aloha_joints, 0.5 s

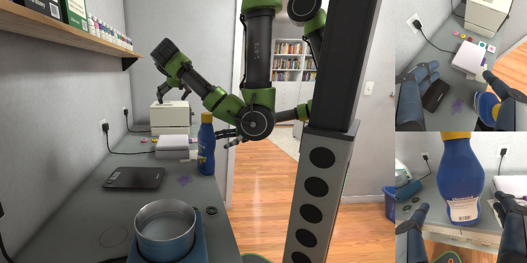R joints -13 -32 103 81 -82 -8, 280 33 1019, 52 81 -25, 84 -54 0, 122, tips 0 -70 146, 12 69 147, -12 69 147. L joints 17 -12 140 63 -110 66, 440 166 1206, 65 -28 -71, -40 -91 0, 81, tips 0 50 145, 12 -48 147, -12 -48 147. Torso joints 816. Camera -195 748 1315, 62 -73 -29, -76 -65 1
[0.293, -0.201, 2.435, 1.104, -1.916, 1.148, 0.64, 0.000, 0.050, 0.145, 0.012, -0.048, 0.147, -0.012, -0.048, 0.147, -0.228, -0.556, 1.804, 1.411, -1.429, -0.139, 0.97, 0.000, -0.070, 0.146, 0.012, 0.069, 0.147, -0.012, 0.069, 0.147, 0.816]

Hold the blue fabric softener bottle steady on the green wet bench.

[0.292, -0.202, 2.437, 1.104, -1.917, 1.149, 0.65, 0.000, 0.051, 0.146, 0.012, -0.049, 0.147, -0.012, -0.049, 0.147, -0.442, -0.433, 1.695, 1.467, -1.230, -0.097, 0.86, 0.000, -0.063, 0.146, 0.012, 0.061, 0.147, -0.012, 0.061, 0.147, 0.816]
